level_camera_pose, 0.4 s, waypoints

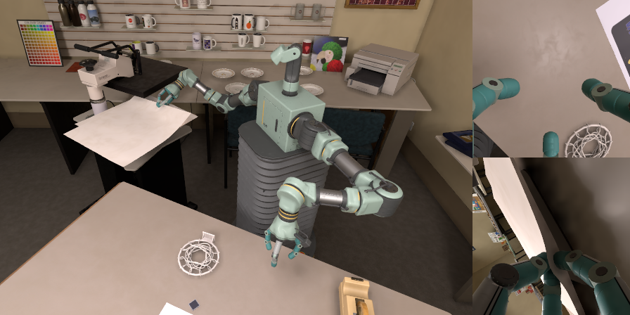R -436 851 1586, -66 52 -54, 74 54 -39, 0, tips 0 -6 148, 8 6 148, -4 4 149. L 155 855 582, -11 96 -24, -41 -26 -87, 70, tips 0 43 147, 38 -22 147, -37 -22 147. Base. Camera 1054, 1 61 79, 100 -2 0
R391713647434552446574554461000t500500500i500500500m500500500 L539714395489596476459474413070t500500500i500500500m500500500 B500500500

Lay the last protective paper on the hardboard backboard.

R400713660435552445575553462019t500520488i477486485m523485482 Lm500499500
